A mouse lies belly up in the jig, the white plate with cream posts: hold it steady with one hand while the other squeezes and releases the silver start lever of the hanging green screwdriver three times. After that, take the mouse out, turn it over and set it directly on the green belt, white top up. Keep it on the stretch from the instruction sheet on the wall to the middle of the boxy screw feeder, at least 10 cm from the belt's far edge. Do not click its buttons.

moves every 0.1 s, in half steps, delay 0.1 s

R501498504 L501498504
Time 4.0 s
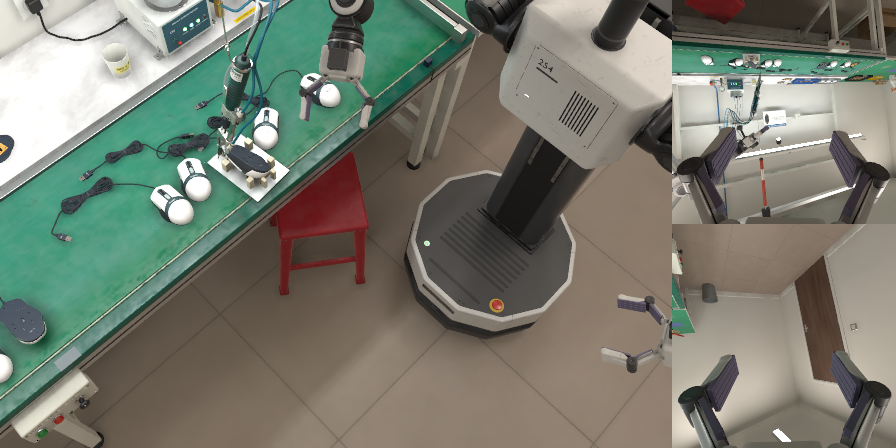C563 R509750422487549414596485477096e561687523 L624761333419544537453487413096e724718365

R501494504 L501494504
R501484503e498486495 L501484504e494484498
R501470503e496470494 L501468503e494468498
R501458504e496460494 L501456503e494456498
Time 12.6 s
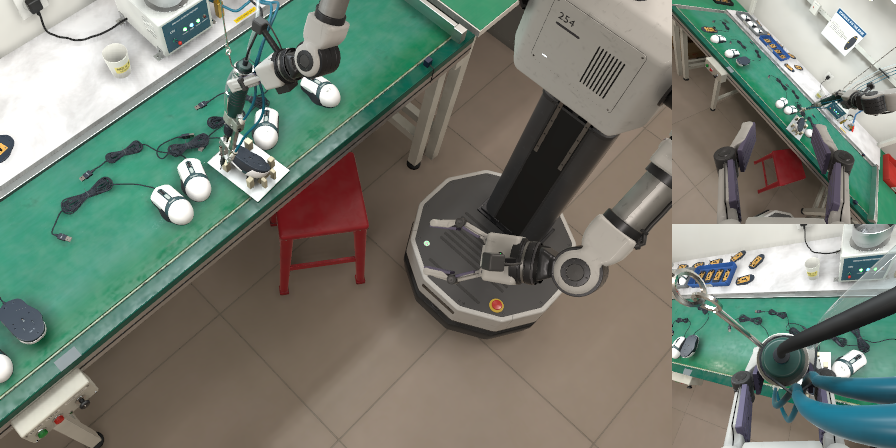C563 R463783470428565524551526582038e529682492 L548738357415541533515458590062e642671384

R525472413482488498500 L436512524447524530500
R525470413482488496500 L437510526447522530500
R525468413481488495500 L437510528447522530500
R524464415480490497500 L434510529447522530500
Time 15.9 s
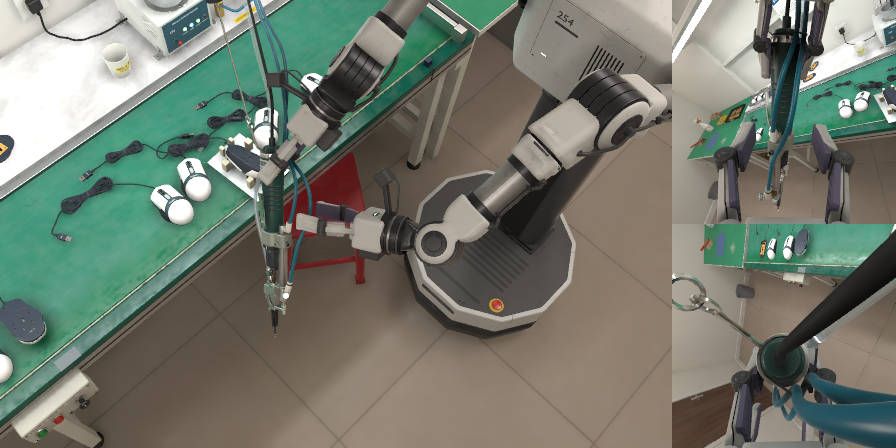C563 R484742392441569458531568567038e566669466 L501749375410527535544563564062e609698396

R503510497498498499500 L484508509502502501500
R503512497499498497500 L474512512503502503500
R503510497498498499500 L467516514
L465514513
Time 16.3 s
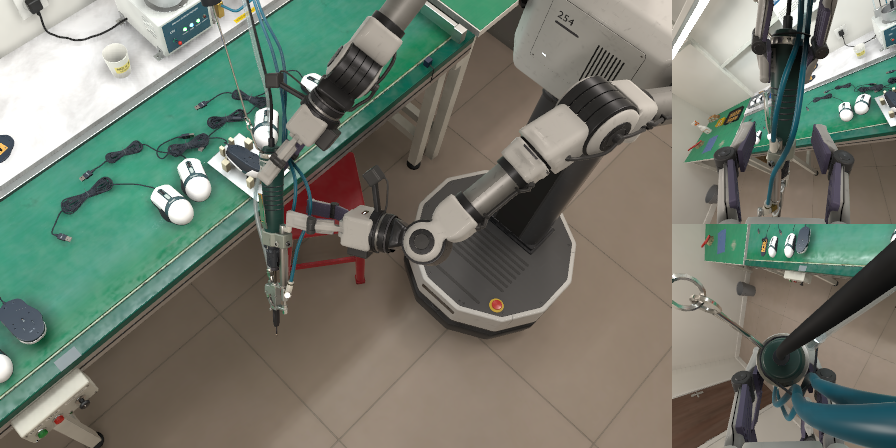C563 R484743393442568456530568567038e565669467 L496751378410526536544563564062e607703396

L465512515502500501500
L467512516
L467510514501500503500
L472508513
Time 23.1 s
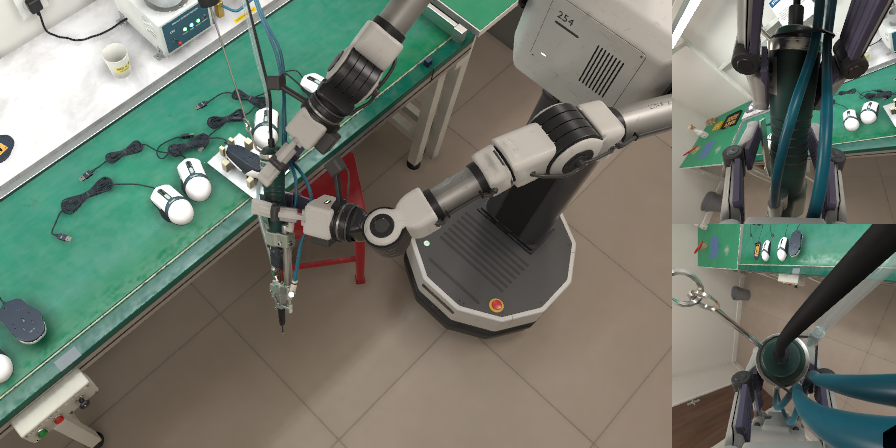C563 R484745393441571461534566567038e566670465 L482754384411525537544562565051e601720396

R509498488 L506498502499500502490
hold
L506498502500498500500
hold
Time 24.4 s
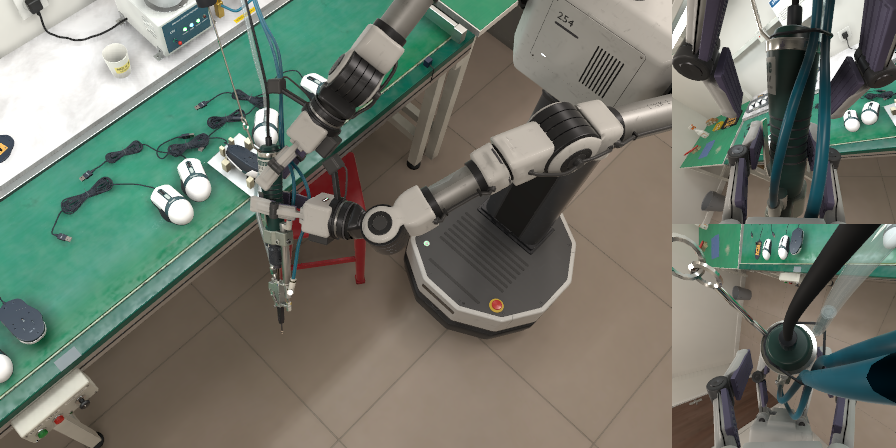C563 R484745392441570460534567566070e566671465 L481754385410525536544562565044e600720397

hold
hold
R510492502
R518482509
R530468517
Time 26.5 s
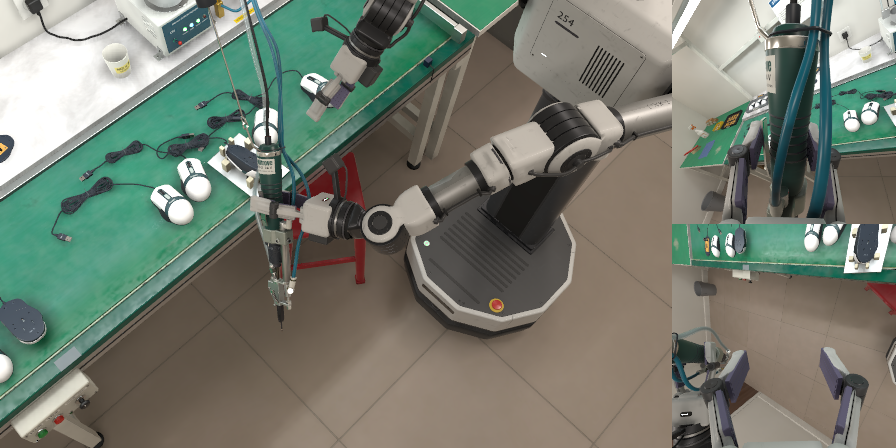C563 R505755434456585471548550572077e574654490 L481754385410525536544562565044e600721397

R469594544528514489505
R467594543522512493500
R465596545518510498503
R465596543515508501500
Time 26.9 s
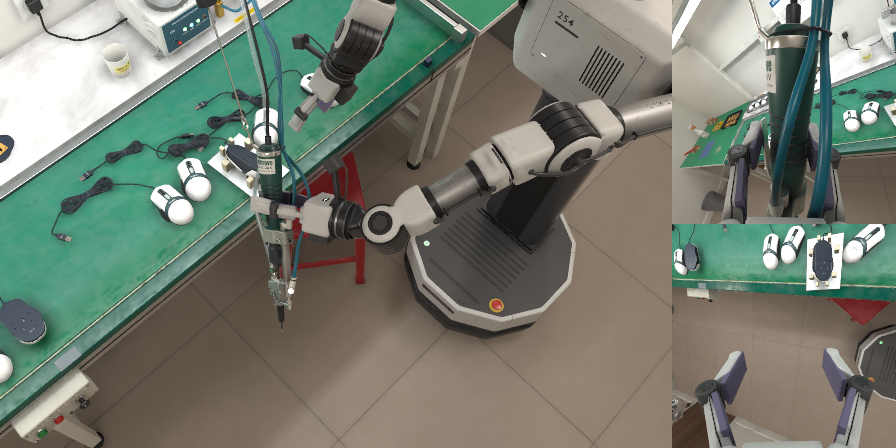C563 R497776444462592490559533574084e556663486 L481754385410525536544562565044e600720397

R467596543511506504500
R468596542509506505500
R469596540506504506505
R469598540504502506500
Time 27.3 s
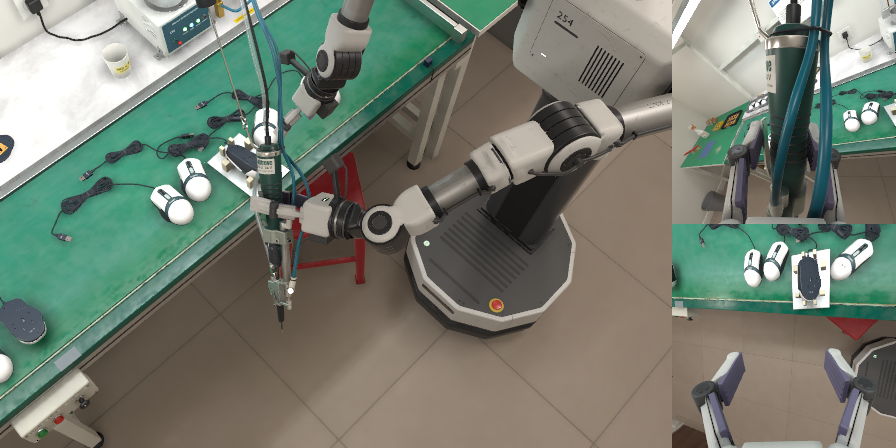C563 R489796453460592498561528574088e539676484 L481754385410525536544562565044e600720397

R470598540502502507500
R470598540499502508500
R471596538498500510500
R473598539496498511500
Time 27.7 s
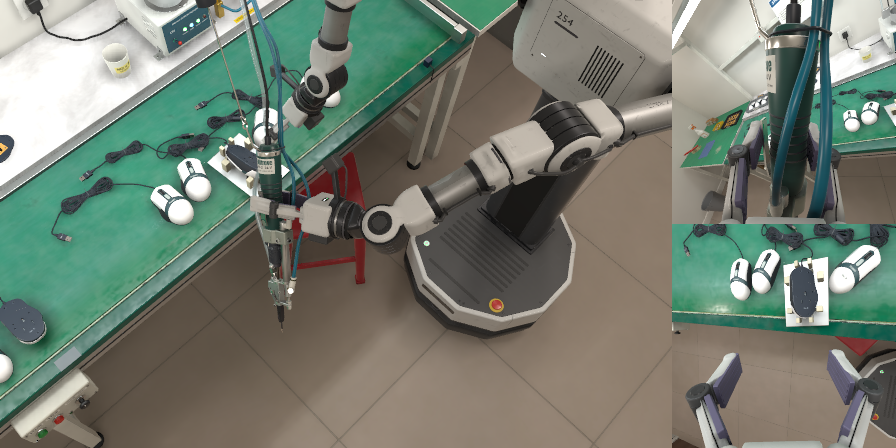C563 R482817461456590499561530573090e525692486 L481754385410525536544562565044e600720397

R475598540494498511503
R475598540491498512503
R474598542489496513500
R474598542487496512500
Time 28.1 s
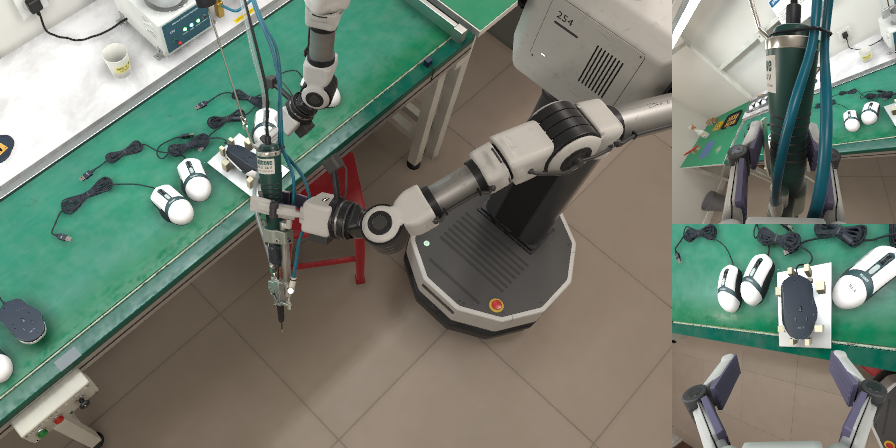C563 R476838469450587495558538573093e515712489 L481754385410525536544562565044e600720397

R477592539487496512500
R485570531490496509500
R492546521494496506500
R497522509
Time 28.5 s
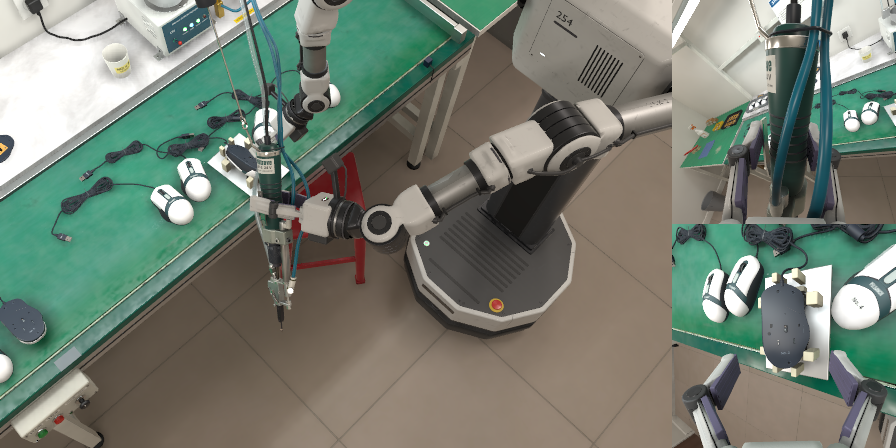C563 R471855477445582486553547571093e509731493 L481754385410525536544562565044e600720397

hold
R504496499499500502500
R504496499
hold
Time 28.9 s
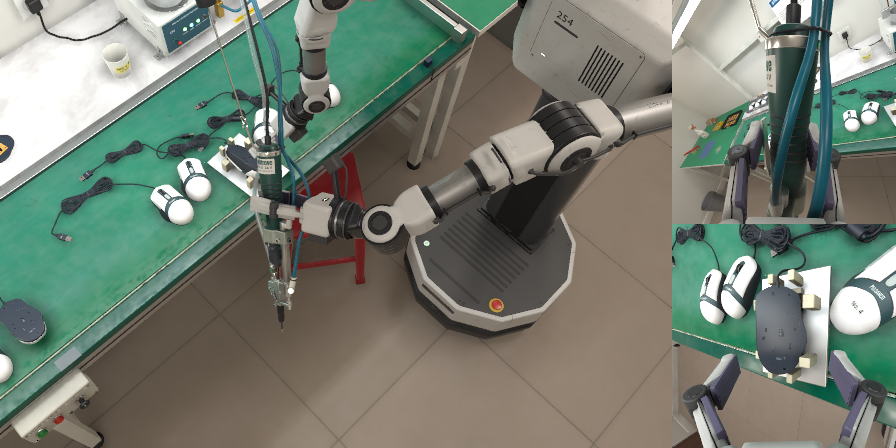C563 R470857478444581485552549570093e509735494 L481754385410525536544562565044e600720397

hold
hold
R503496499
hold
R501496498
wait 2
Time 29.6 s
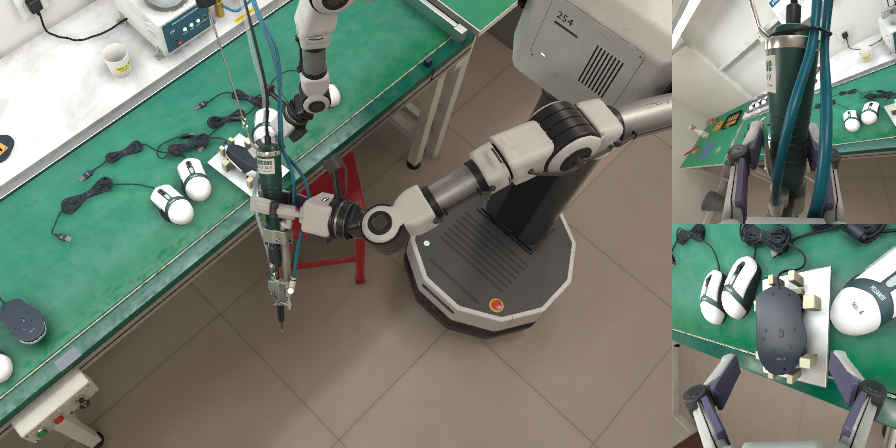C563 R470857478444581485552549570093e508735494 L481754385410525536544562565044e600720397

hold
R501500498
R495508496
R487518495
R481526495497500501500
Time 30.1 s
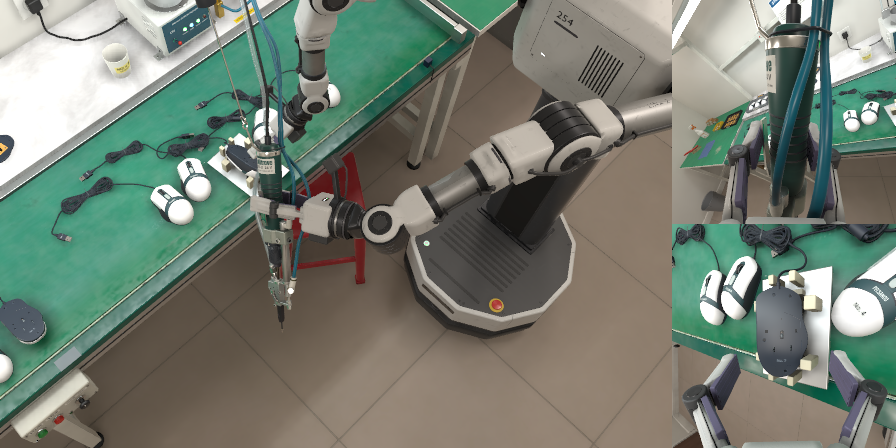C563 R469858477444581485552549570093e509736493 L481754385410525536544562565044e600720397

R479530494
R477532494
R479530492
R484526492500500500500
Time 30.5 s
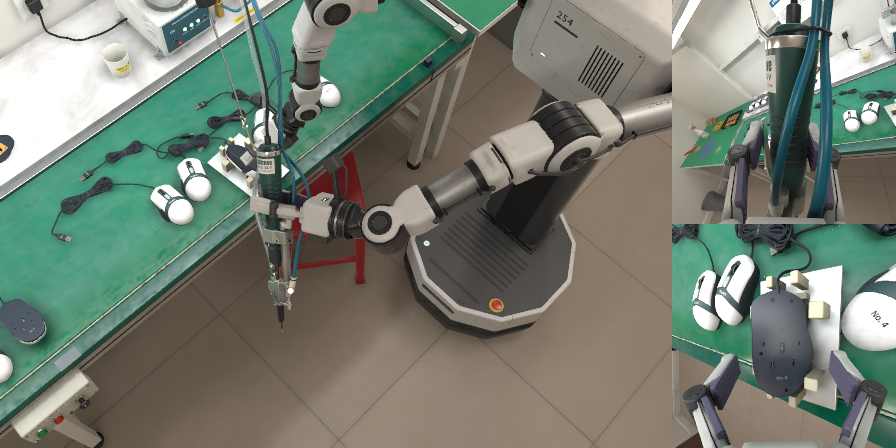C563 R464865476443581484552550570093e509743491 L481754385410525536544562565044e600720397

R489518494
R494508498
R498500499
R503498499
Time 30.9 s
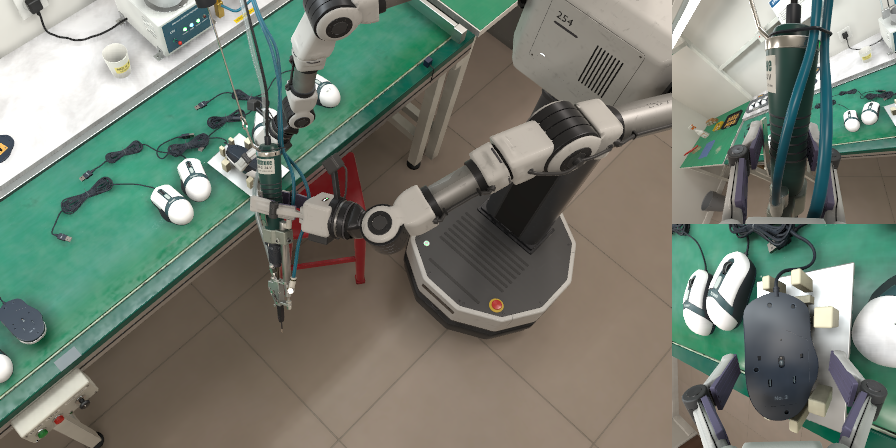C563 R460870475444581484552549570093e510749489 L481754385410525536544562565044e600720397

hold
R504498499500500500472
hold
hold
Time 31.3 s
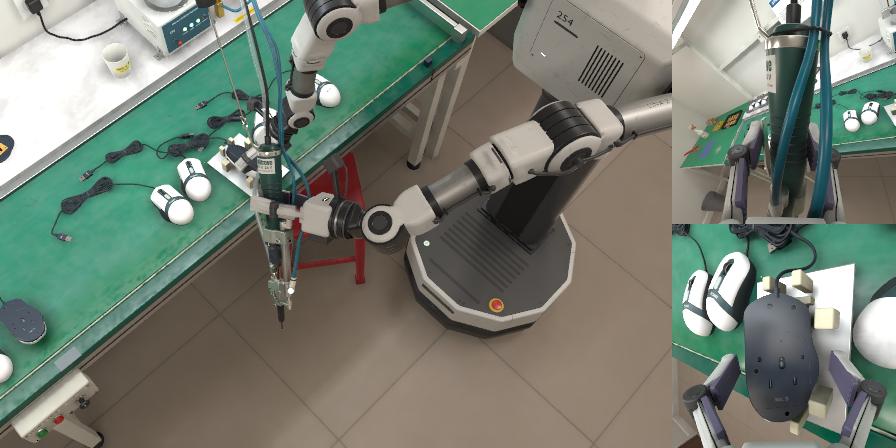C563 R460870475444581484552549570090e510749489 L481754385410525536544562565044e600720397

hold
hold
hold
R502500501500500500492
hold
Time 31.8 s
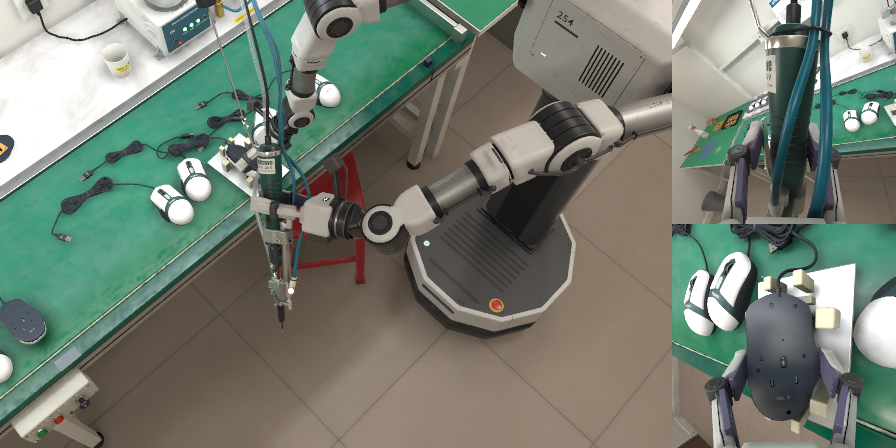C563 R460870475444581484552550570072e510749489 L481754385410525536544562565044e600720397

hold
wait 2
L511498493500500500490
hold
L512496491500500500490
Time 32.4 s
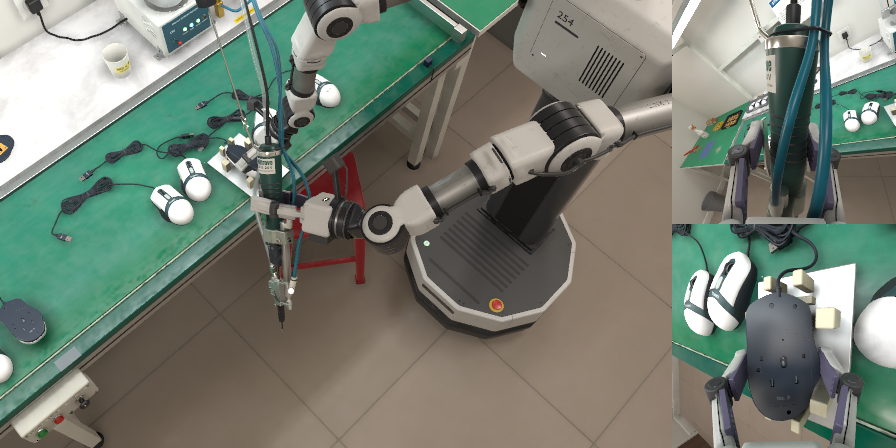C563 R460870475444581484552550570072e510749490 L481754385410525536544562565041e600720397

L512496491500500500490
L511496493500500500490
L509496493500500500490
hold
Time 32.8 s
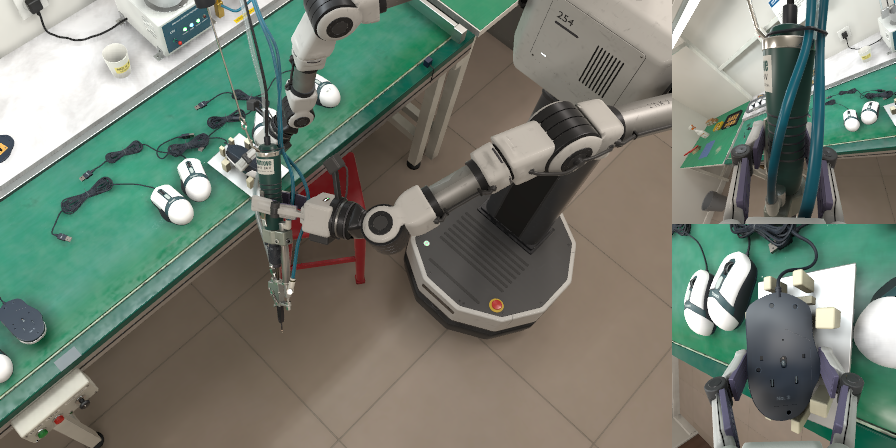C563 R460870475444581484552550570072e510749490 L481754385410525536544562565040e600720397

hold
hold
L511498493502500501509
hold
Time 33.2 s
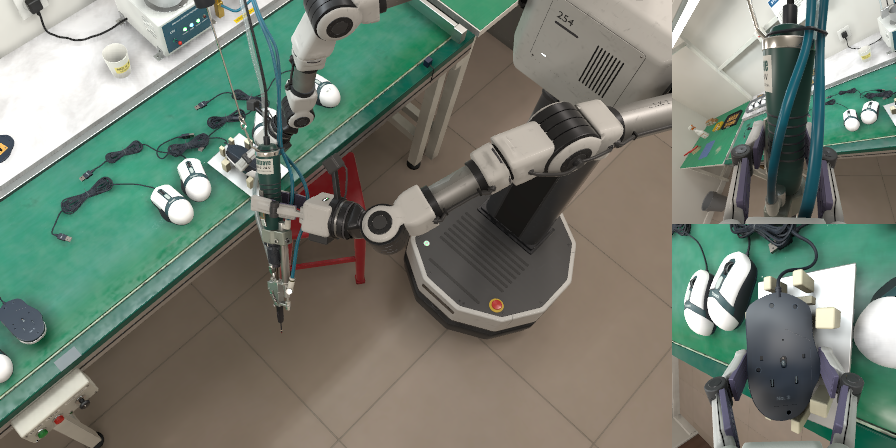C563 R460870475444581484552550570072e510749490 L481754385411526537544562564040e600721397

hold
L512496491
hold
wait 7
L511498493500500500492
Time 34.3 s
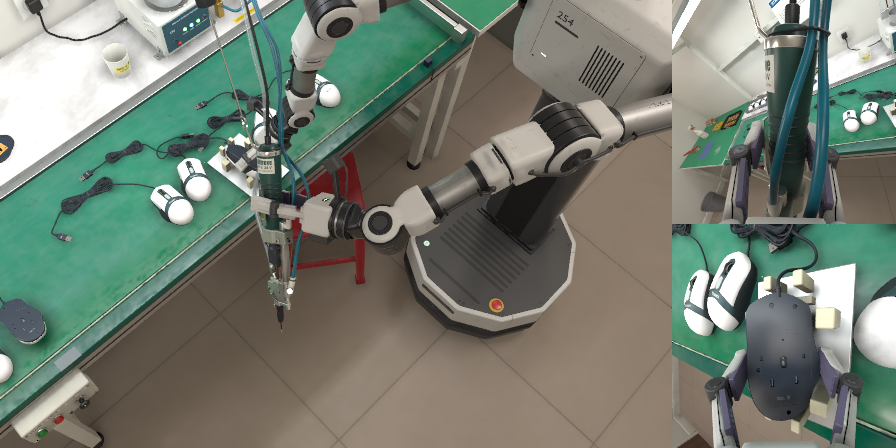C563 R460870475444581484552550570072e510749490 L481754385410525537544562565042e600721397

hold
hold
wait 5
L512496491500500500508
hold
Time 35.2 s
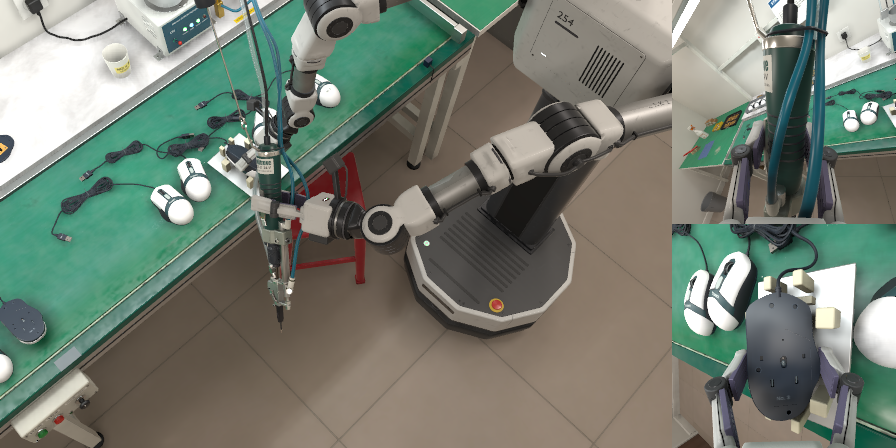C563 R460870475444581484552550570072e510749490 L481754385411525537544562565040e600721397

hold
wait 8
L509498493500500500490
hold
hold
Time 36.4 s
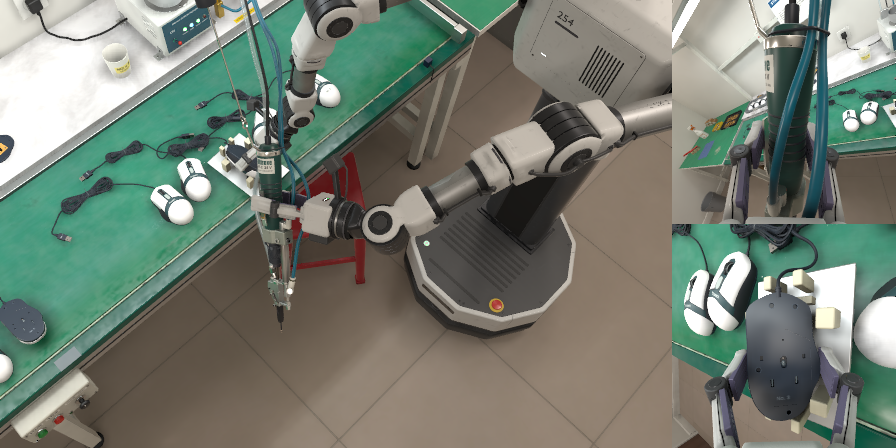C563 R460870475444581484552550570072e510749490 L481754385411526537544562565040e600721397

L512496491
hold
L512496491501498503504
hold
L511498493500500500500
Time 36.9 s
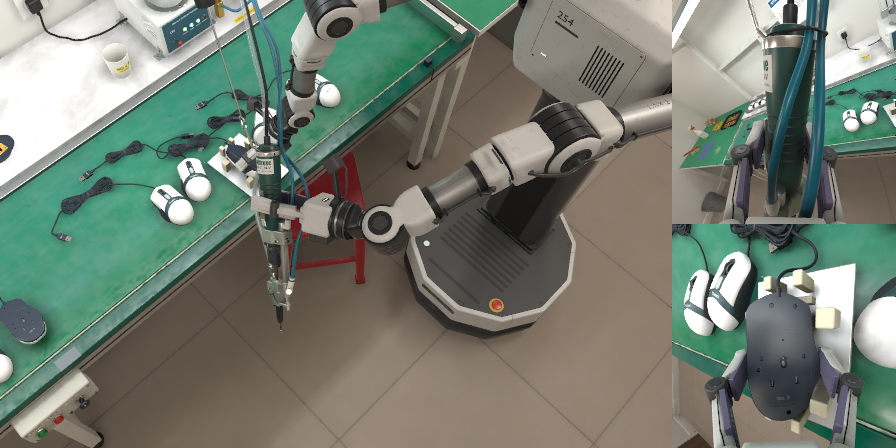C563 R460870475444581484552550570072e510749490 L481754385410525537544562565040e600721397

hold
hold
hold
hold
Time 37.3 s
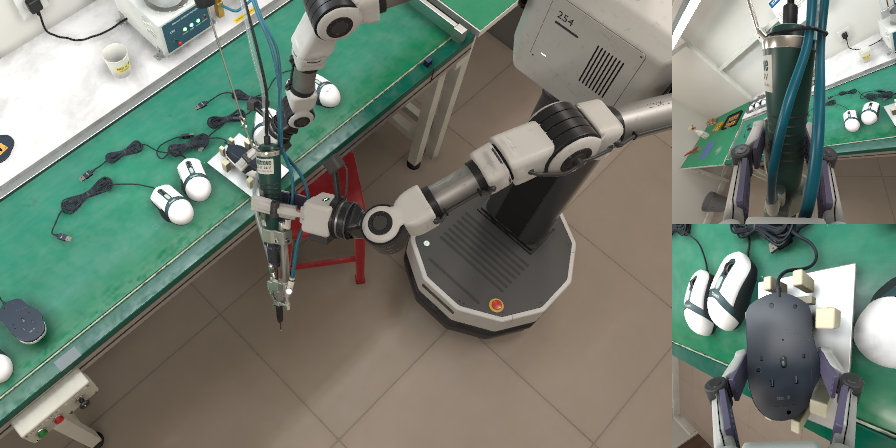C563 R460870475444581484552550570072e510749490 L481754385410525537544562565040e600721397

hold
L512496491500500500506
hold
hold
hold
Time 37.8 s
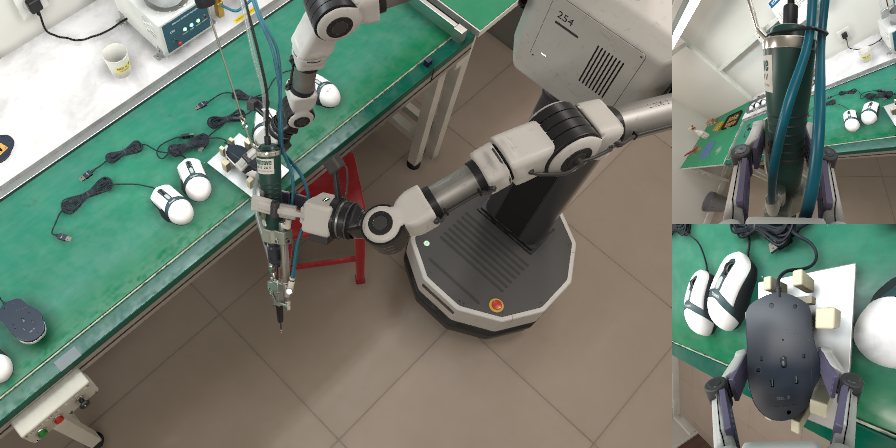C563 R460870475444581484552550570072e510749490 L481754385410525537544562565040e600720397

hold
hold
hold
hold
hold
hold
hold
L511498493500500500492
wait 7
L510496491502500501509
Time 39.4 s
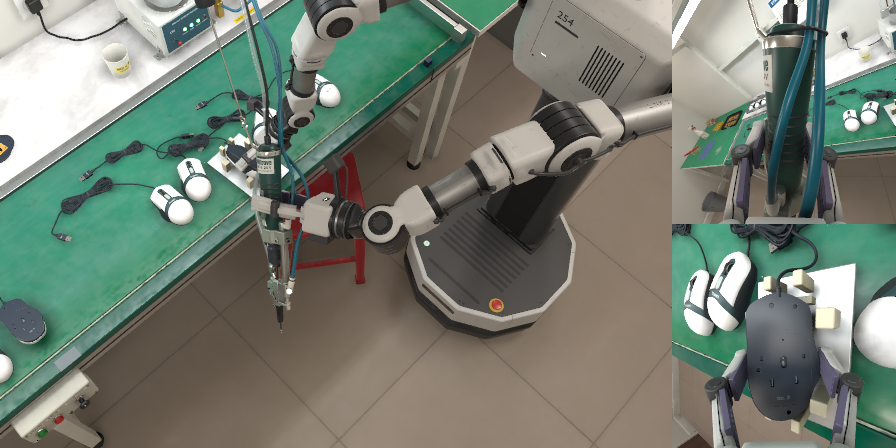C563 R460870475444581484552550570072e510749490 L481754385410525537544562564040e600720397

hold
hold
L511498493
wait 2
L512498491500500500510
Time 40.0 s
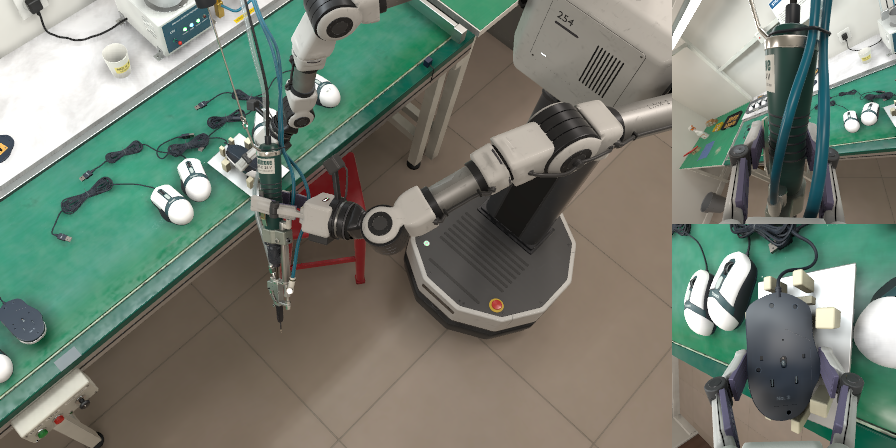C563 R460870475444581484552550570072e510749490 L481754385410525537544562565042e600721397

hold
L511496493500500500496
hold
hold
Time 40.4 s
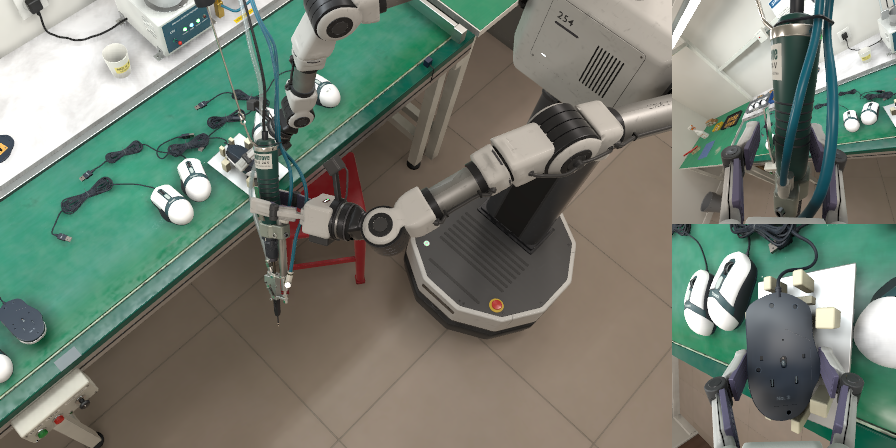C563 R460870475444581484552550570072e510749490 L481754385410525537544562565052e600721397

hold
R502498501 L510496495
hold
hold
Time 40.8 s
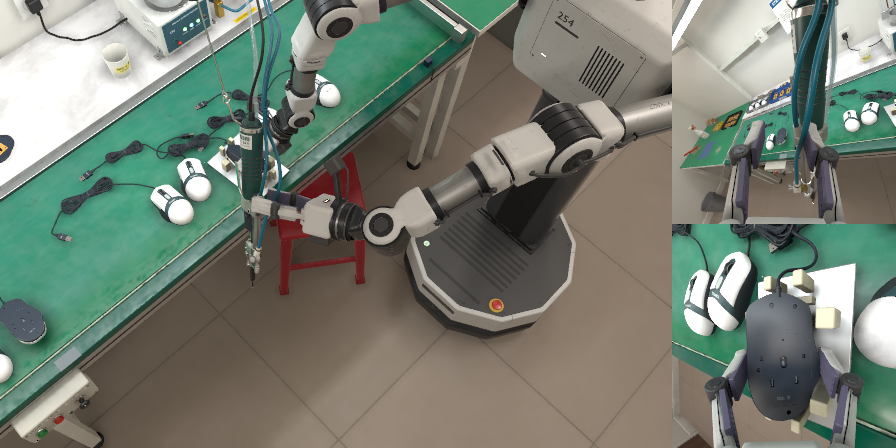C563 R460870475444581484552550570072e510749490 L481754385410525537544562565042e600721397

R503498499
hold
hold
R502498501
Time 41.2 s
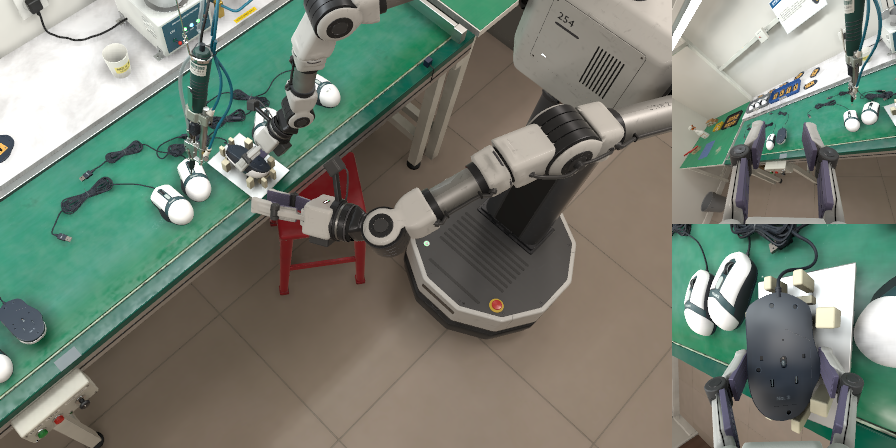C563 R460870475444581484552550570072e510749490 L481754384410525537544562565042e600721397

hold
hold
hold
hold
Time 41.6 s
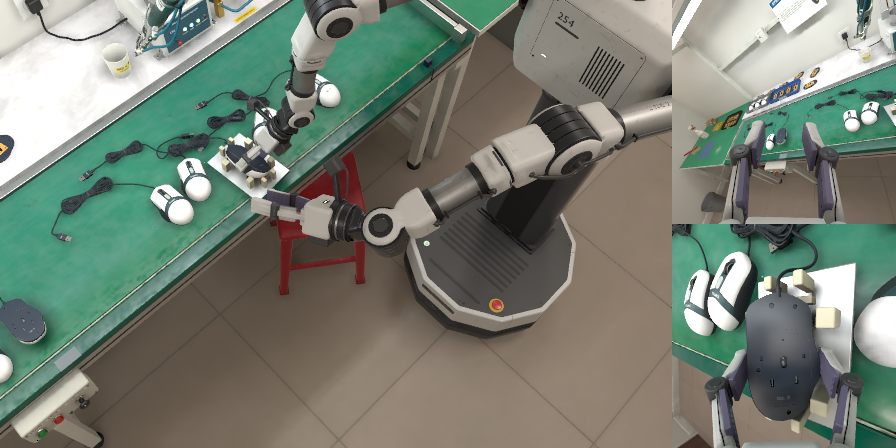C563 R460870475444581484552550570072e510749490 L481754384410525537544562565042e600721397

hold
hold
hold
hold
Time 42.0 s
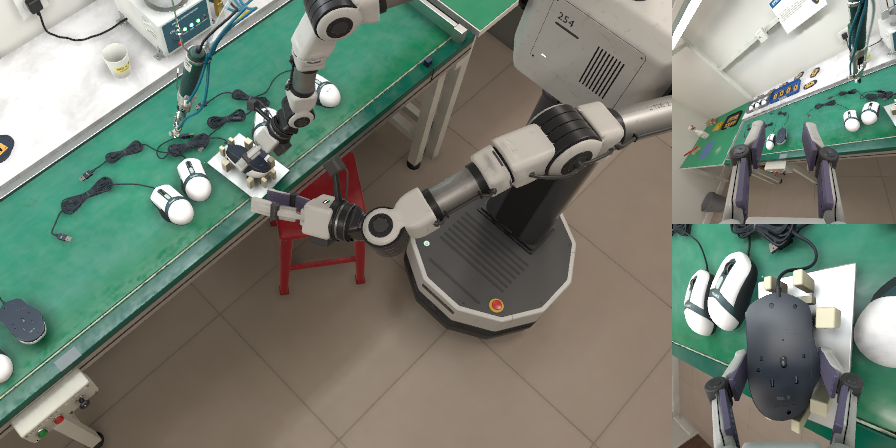C563 R460870475444581484552550570072e510749490 L481754384410525537544562565042e600721397

L508498503
hold
hold
hold
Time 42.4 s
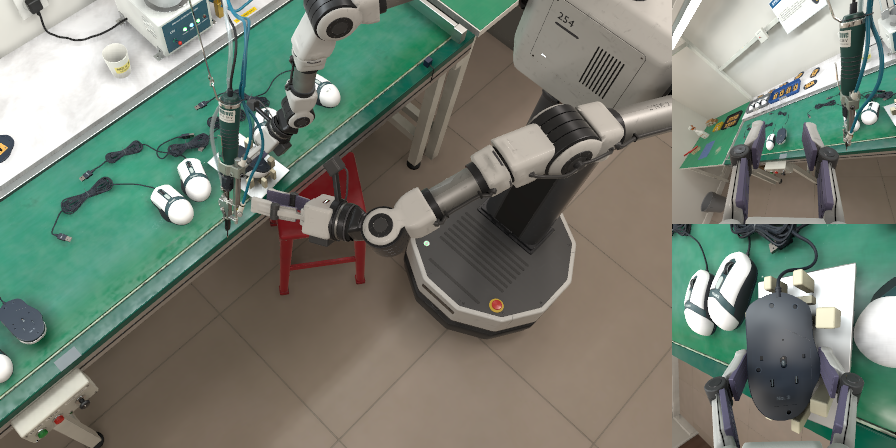C563 R460870475444581484552550570072e510749490 L481754384410525537544562565042e600721397

hold
hold
hold
hold
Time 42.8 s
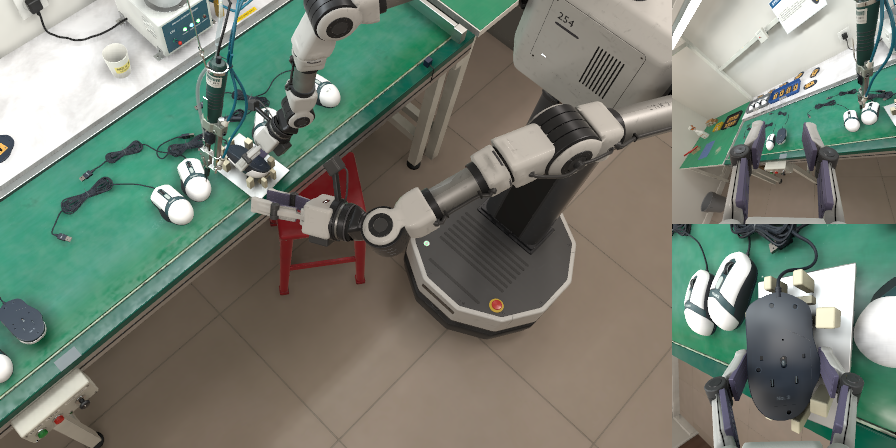C563 R460870475444581484552550570072e510749490 L481754384410525537544562565042e600721397

hold
hold
hold
hold
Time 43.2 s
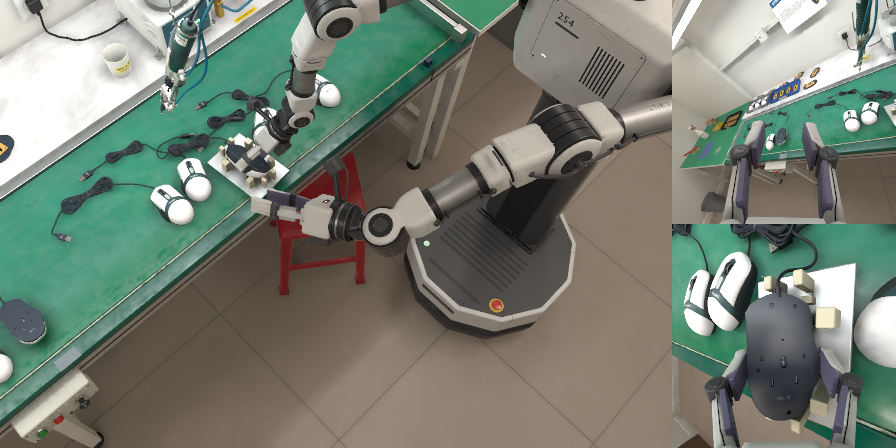C563 R460870475444581484552550570072e510749490 L481754384410525537544562565042e600721397

hold
hold
hold
hold
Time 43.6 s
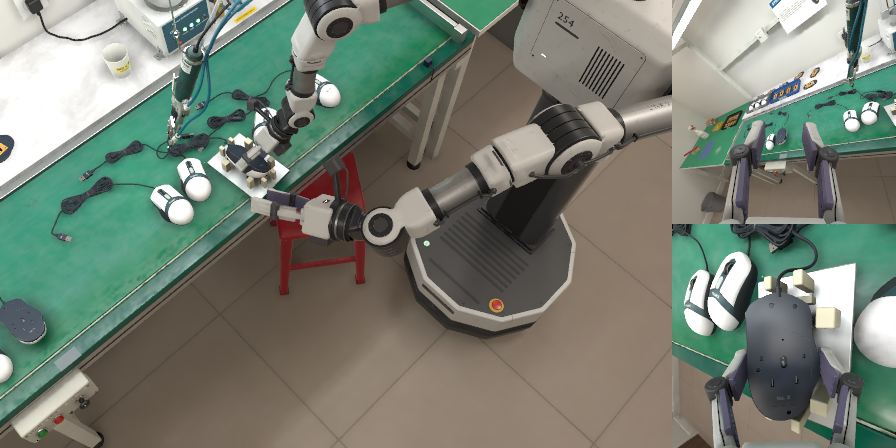C563 R460870475444581484552550570072e510749490 L481754384410525537544562565042e600721397

hold
hold
hold
hold
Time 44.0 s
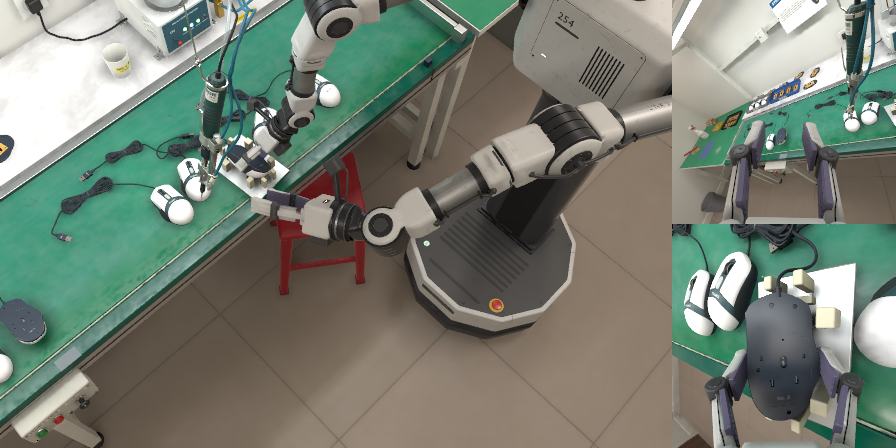C563 R460870475444581484552550570072e510749490 L481754384410525537544562565042e600721397

hold
hold
hold
hold
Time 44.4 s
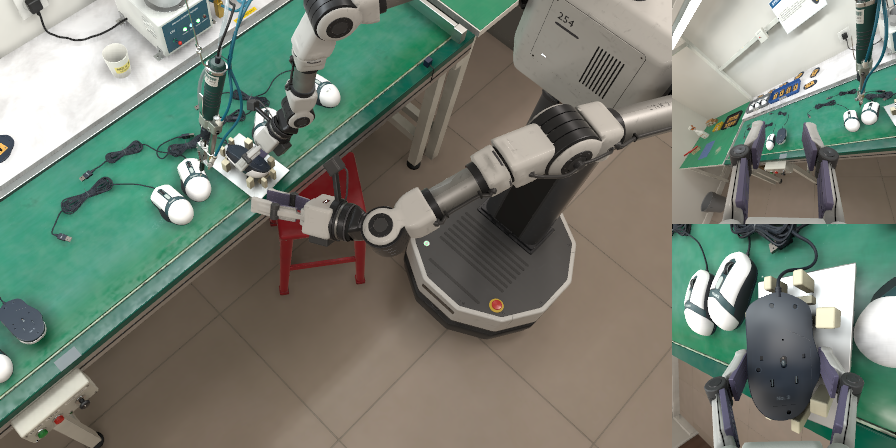C563 R460870475444581484552550570072e510749490 L481754384410525537544562565042e600721397

hold
hold
hold
hold
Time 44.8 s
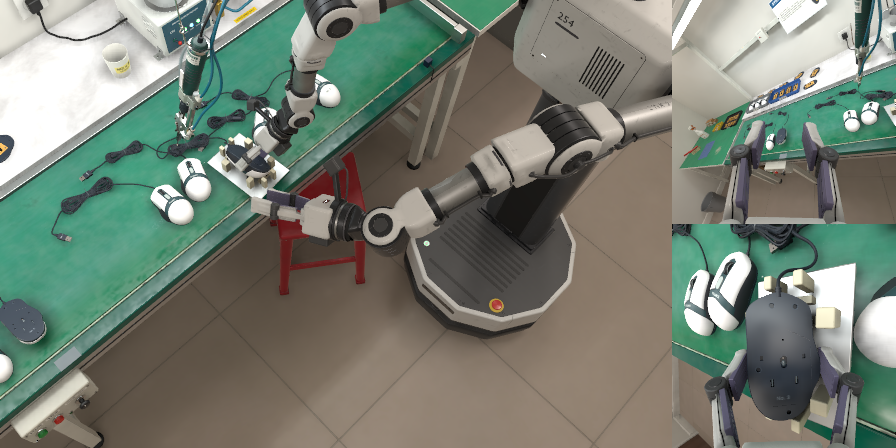C563 R460870475444581484552550570072e510749490 L481754384410525537544562565042e600721397

hold
hold
hold
hold
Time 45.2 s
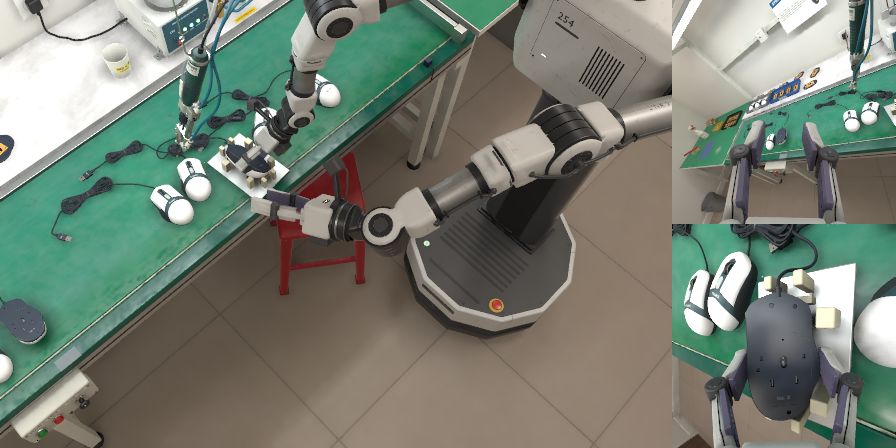C563 R460870475444581484552550570072e510749490 L481754384410525537544562565042e600721397

hold
hold
hold
hold
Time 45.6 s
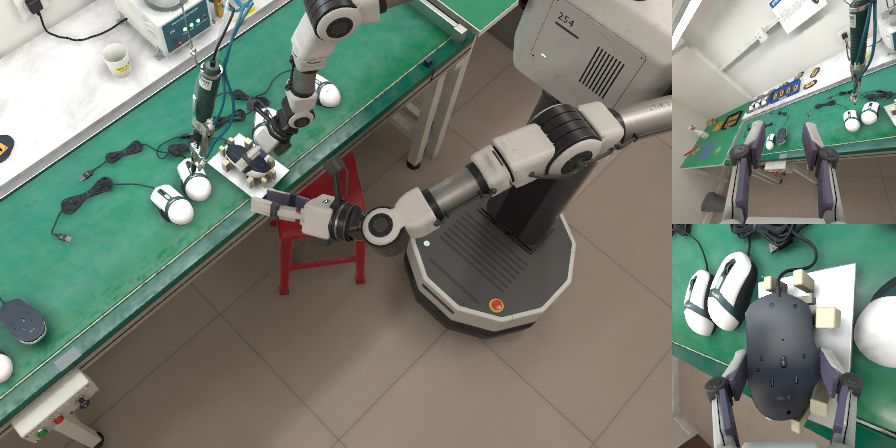C563 R460870475444581484552550570072e510749490 L481754384410525537544562565042e600721397

hold
hold
hold
hold
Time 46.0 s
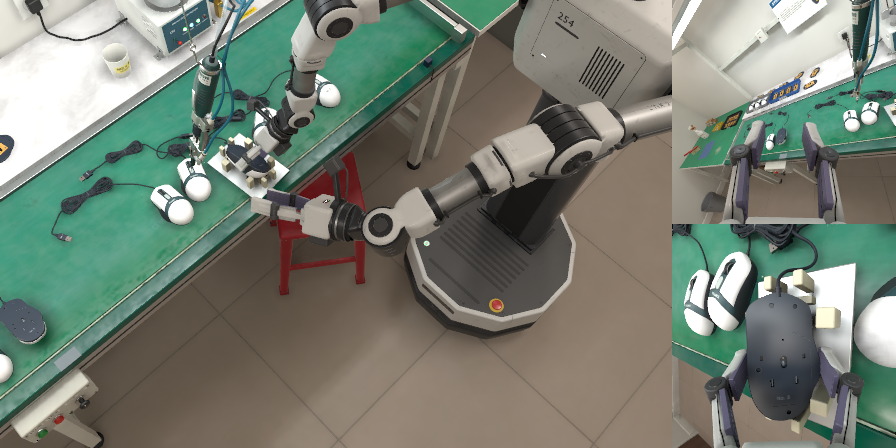C563 R460870475444581484552550570072e510749490 L481754384410525537544562565042e600721397

hold
hold
hold
hold
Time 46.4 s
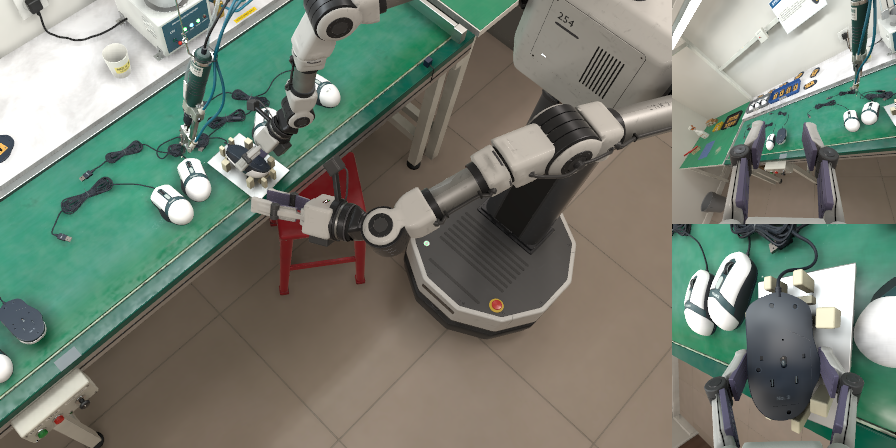C563 R460870475444581484552550570072e510749490 L481754384410525537544562565042e600721397

hold
hold
hold
hold
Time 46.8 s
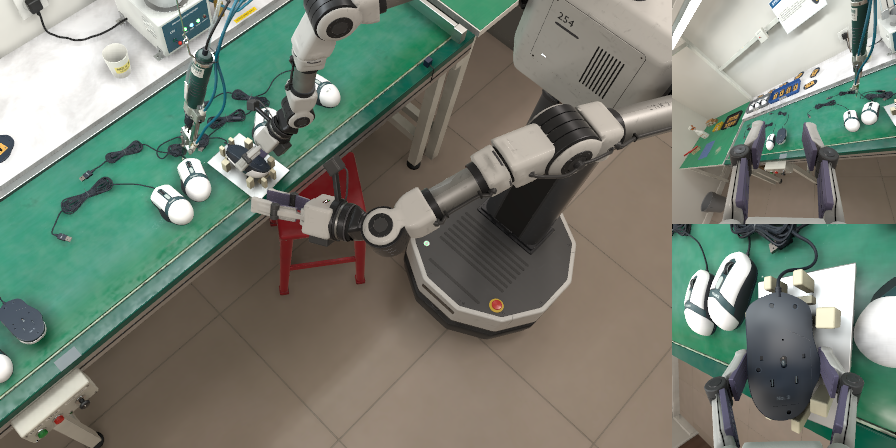C563 R460870475444581484552550570072e510749490 L481754384410525537544562565042e600721397

hold
hold
hold
hold
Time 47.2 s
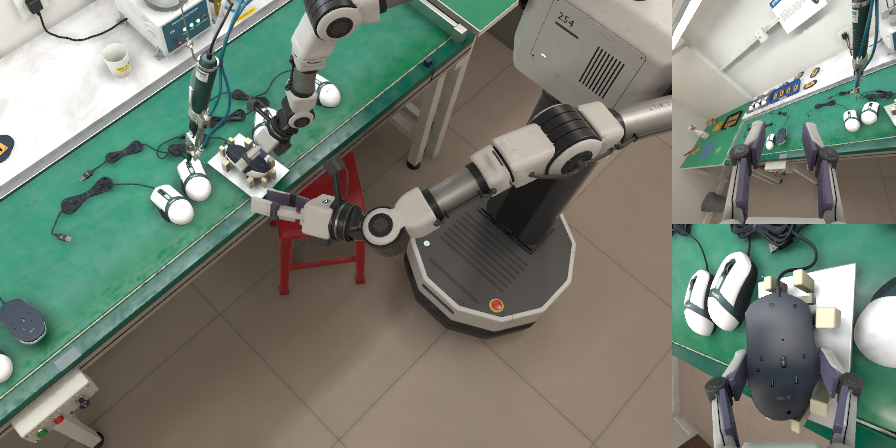C563 R460870475444581484552550570072e510749490 L481754384410525537544562565042e600721397

hold
hold
hold
hold
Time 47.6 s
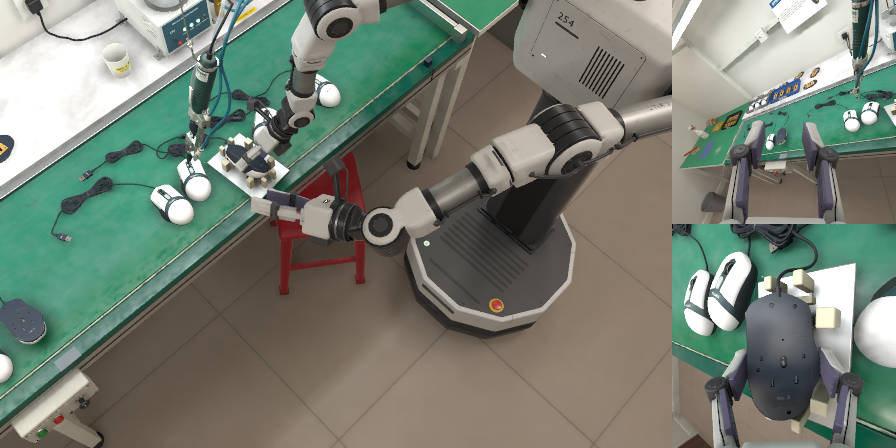C563 R460870475444581484552550570072e510749490 L481754384410525537544562565042e600721397

hold
hold
hold
hold
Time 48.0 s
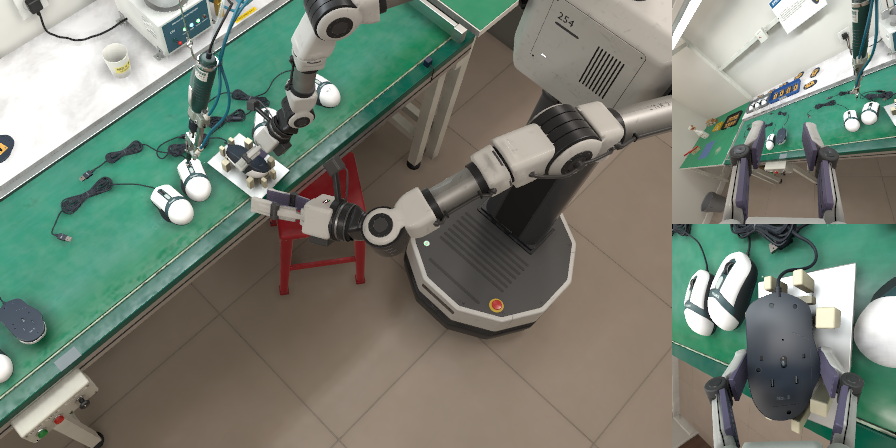C563 R460870475444581484552550570072e510749490 L481754384410525537544562565042e600721397

hold
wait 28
R502498501500500500520 L514498497500500500505
R504496501 L522496491500500500516
R508490501 L537494486
